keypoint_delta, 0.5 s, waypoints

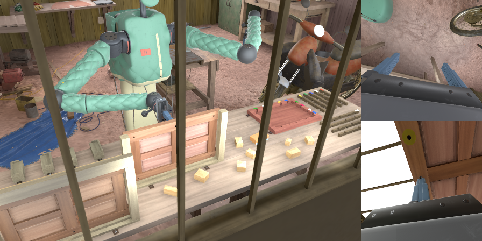R -53 768 1219, 43 0 -90, 0 100 0, 0. L 517 755 2232, 0 100 0, 86 0 51, 110. Base. Camera 1038, 0 54 84, 100 0 0

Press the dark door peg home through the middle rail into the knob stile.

R510500476501496500501505500 L500500499 B500500500
